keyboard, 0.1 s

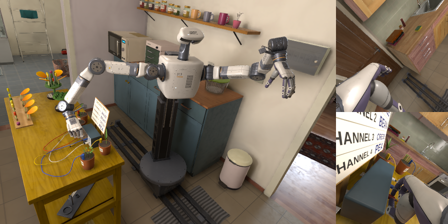R -448 827 997, 21 97 -9, 56 -20 -81, 1, tips 18 35 106, 19 57 108, 7 44 64, -10 43 57, -22 42 52. L 575 323 896, 0 100 0, -33 0 95, 96, tips 15 12 123, 21 -106 124, 4 -106 125, -13 -107 122, -28 -104 102. Base. Camera 857, 6 49 87, 99 -12 0

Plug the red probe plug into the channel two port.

R> d3 r1 w2 x1 thumb 0 1 0 index 0 -1 -1
